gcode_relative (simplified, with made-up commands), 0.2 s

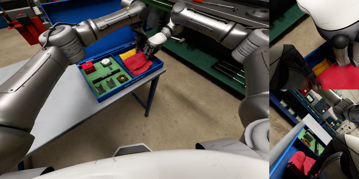R 625 -156 886, -1 38 -92, -45 83 34, 0, tips 16 37 135, 19 52 135, 7 49 67, -11 46 60. L 709 -109 886, -17 30 -94, -45 82 35, 0, tips 18 -48 134, 17 -64 135, 7 -49 67, -11 -47 60. Base. Head -8 54. Camera 129 -12 1271, 58 -8 -81, -14 -99 0

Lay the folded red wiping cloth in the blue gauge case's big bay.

T1 G91 G1 X6.0 Y-11.5 Z-9.0
T2 G91 G1 X7.0 Y-12.7 Z-7.9
